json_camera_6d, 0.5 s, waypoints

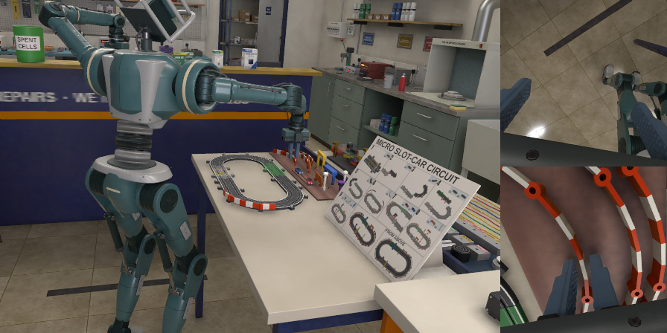R 189 -46 1900, -6 94 32, 96 -3 28, 16. L -605 -446 1982, -6 94 33, 87 21 -45, 110. Base. Camera 581, 6 -94 -33
{"right": {"position": [0.189, -0.046, 1.900], "rotation": [-0.279, -0.326, 0.903, 0.958, -0.033, 0.284], "gripper": 0.016}, "left": {"position": [-0.605, -0.446, 1.982], "rotation": [0.490, -0.256, 0.833, 0.870, 0.211, -0.446], "gripper": 0.110}, "base": [0.000, 0.000, 0.000]}

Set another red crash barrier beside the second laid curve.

{"right": {"position": [0.189, -0.046, 1.899], "rotation": [-0.279, -0.326, 0.903, 0.958, -0.033, 0.284], "gripper": 0.000}, "left": {"position": [-0.605, -0.446, 1.982], "rotation": [0.490, -0.256, 0.834, 0.870, 0.211, -0.446], "gripper": 0.110}, "base": [0.000, 0.000, 0.000]}
